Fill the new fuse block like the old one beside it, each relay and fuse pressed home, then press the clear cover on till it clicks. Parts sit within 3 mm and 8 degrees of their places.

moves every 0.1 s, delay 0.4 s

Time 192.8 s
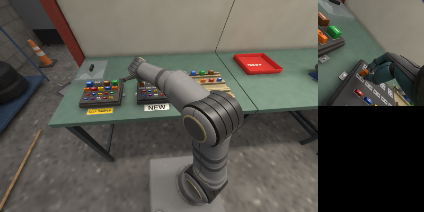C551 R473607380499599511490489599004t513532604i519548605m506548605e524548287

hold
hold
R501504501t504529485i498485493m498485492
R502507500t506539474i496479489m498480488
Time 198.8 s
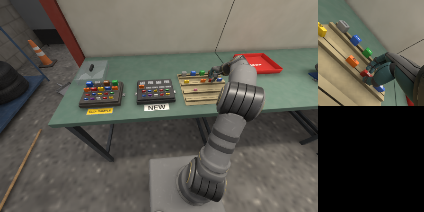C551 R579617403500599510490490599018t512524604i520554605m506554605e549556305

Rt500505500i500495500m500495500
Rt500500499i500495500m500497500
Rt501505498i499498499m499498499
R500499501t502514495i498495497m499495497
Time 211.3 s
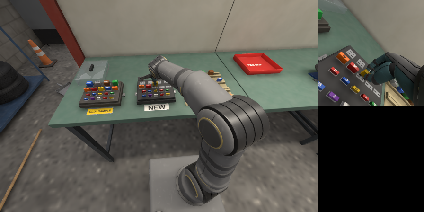C551 R492607382499599510490490599003t513531604i520547605m504547605e531546282

R500501500501499500500
R500503501
R500507500t501519493i498489496m500491496
R500510500
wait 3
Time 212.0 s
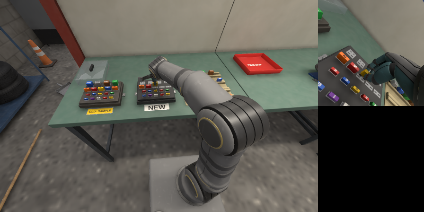C551 R492607382499599511490489599003t513531604i520547605m504547605e531546283

R501504501t503524489i497487494m499489494
R501507500t505536478i495480489m499483489
R502510500t507540472i494477487m499480487
R502513499t507541472i494477487m499479487
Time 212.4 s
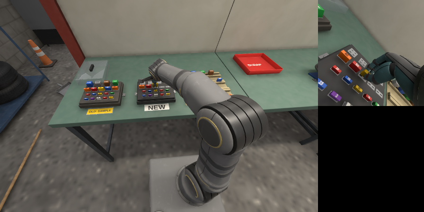C551 R492609382499599511489489599003t512530604i520546606m505547605e530546283

R502515499
R501518499
hold
R501514499
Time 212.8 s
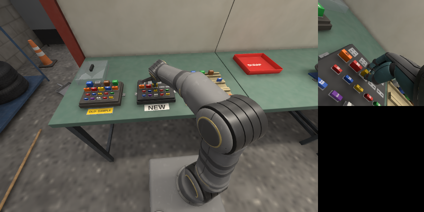C551 R492610382499599511490489599002t512531604i520546605m505546605e530546283

hold
hold
R501506500t505532482i495482492m498483491
R501501500t501512496i498494498m499494498
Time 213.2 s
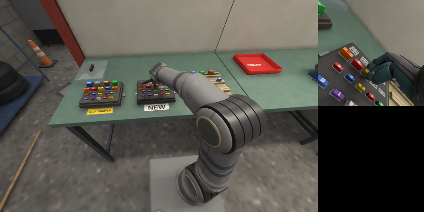C551 R492612382499599512490488599002t513532604i520547606m506547605e530546284

R501499500t500499500i499500500m500500499
R500498500t499499500i499501500m500501500
R501494499t500498499i500501499m500501499
R502488500t500498499i500502499m500501499
R510480502t500495499i500505499m500505499
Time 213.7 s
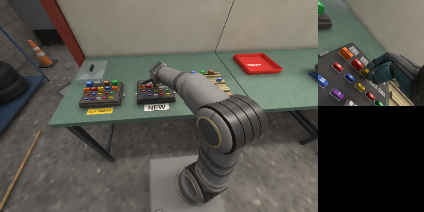C551 R492611382499599512490488599003t513531604i521548606m506548606e530546283

R521476504t500495501i500506500m500506500
R539480508i499504500m500504500
R555487512
R566494514
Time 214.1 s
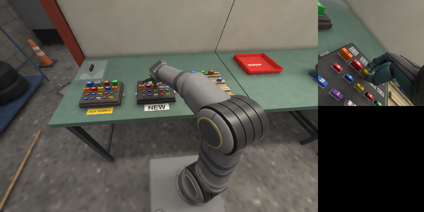C551 R492610382499599511490489599008t513529603i521550606m506550605e531546282

R570498515
R571499515m500500501
R571500515500500500500
R571500515
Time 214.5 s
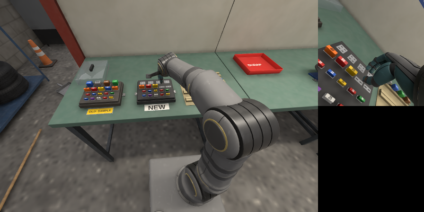C551 R503603384499599511489489599018t513524604i520555605m506555605e533545280

R571500515
R571499515
R570500515
R570500515
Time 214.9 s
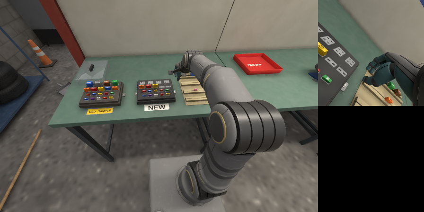C551 R526603389499599511490489599018t513524604i520555605m506555605e535545282

R570500515
R571500515
R570502515
R568510514
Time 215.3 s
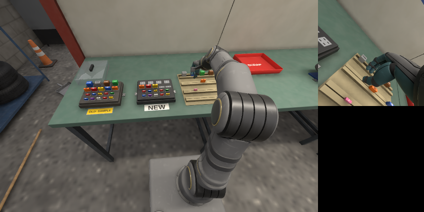C551 R553603395499599510490490599018t513524604i520555605m506555606e540548291

R562519513
R546528510
R529532506500501500500
R513529503
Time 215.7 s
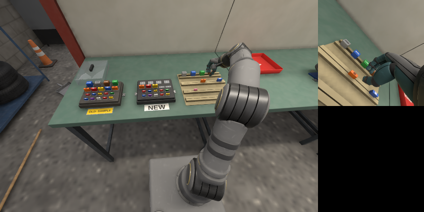C551 R576603401499599510490490599018t513524604i520555605m506555606e548554302

R505522501
R501513500
R500506500
hold
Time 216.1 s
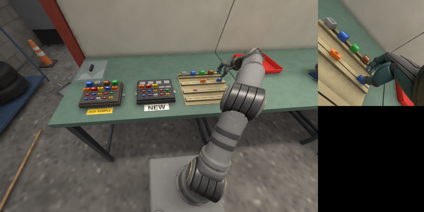C551 R590611404499599510490490599018t513524604i520555605m506555606e554560308

hold
hold
Rt500503500i500497500m500496500
Rt500505500i500495500m500494500
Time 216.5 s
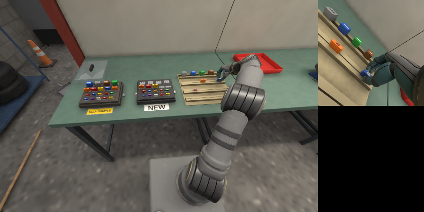C551 R591617404499599510490490599018t513524604i520555605m506555606e555561309

Rm500494500
Rt500505500i500495500m500494500
Rt500505500i500495500m500494500
Rt500499500i500495500m500498499
Rt500499500i500496500
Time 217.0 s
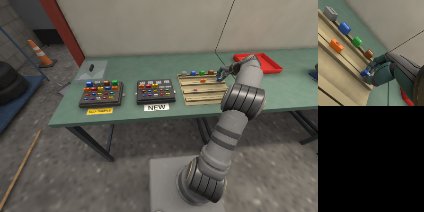C551 R591617404499599510490490599013t513526605i520553605m506552606e555561309

Rt501510497i499497499m499495498
Rt502519493i499495497m499492496
Rt502524490i498492496m499489495
R500499500t502522491
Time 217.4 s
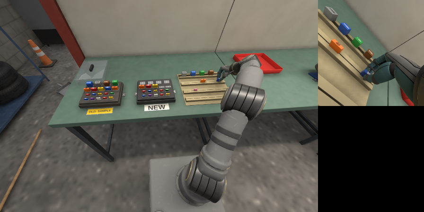C551 R591617404499599510490490599006t513528605i520548606m506547606e555561309

R500492500i498491496
R499483500t502520492
R496472499
R490465498
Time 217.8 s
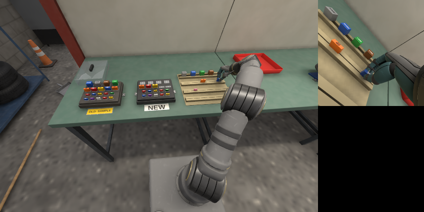C551 R591617404499599510490490599004t513530604i520547605m506546606e555561309

R475464495
R460468492
R447477489
R440486487
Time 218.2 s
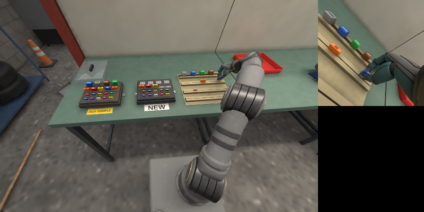C551 R591611404499599510490490599003t513530604i520547605m507546606e554560308

R437494486
R437498486
R437500486
R437500486
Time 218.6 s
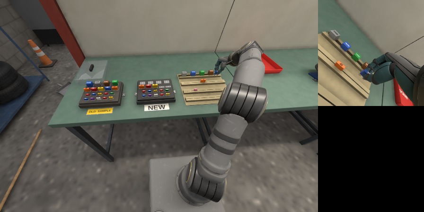C551 R577601401499599511490489599003t513530604i520547605m507546606e546553300

R436500486
R436500486
R436500486
R437499486
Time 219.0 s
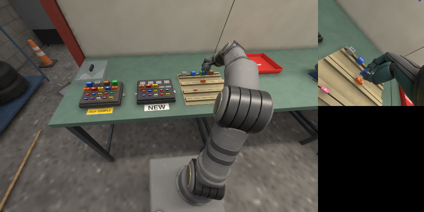C551 R559600397499599511491489599003t513530604i520547605m507546606e541548292

R436499487
R437499487
R438501487
R441503487
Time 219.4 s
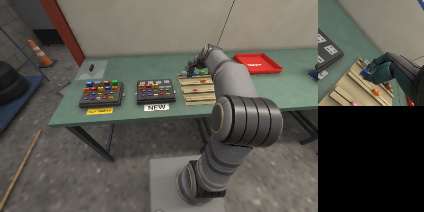C551 R535600391499599511490489599003t513530604i520547605m507546606e536546282

R452510489
R464515493
R480517496
R490516498
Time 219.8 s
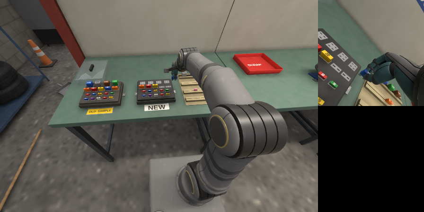C551 R516600387499599510490490599003t513530604i520547605m507546606e535545280

hold
R500505500
hold
hold
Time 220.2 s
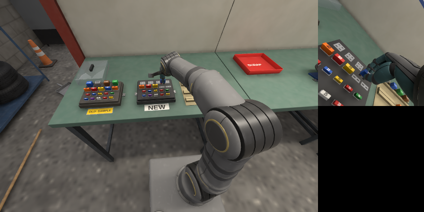C551 R502605383499599510490490599003t513530604i520547605m507546606e533545280

R501500501
hold
R501501501500499499500
R502502501501499497500
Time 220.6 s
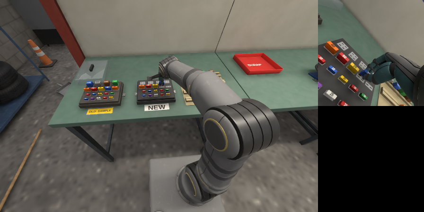C551 R501607383499599510490490599003t513530604i520547605m507546606e533545280

R502505501501499496500
R501508501501499497500
R500508500
R500506500
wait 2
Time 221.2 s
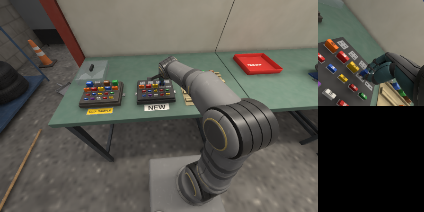C551 R502608383502599511489489599003t513530604i520547605m507546606e532545281

Rt502521491i499492497
hold
Rt503525488i498490496m497487493
R501504500t505537478i496483492m497480488
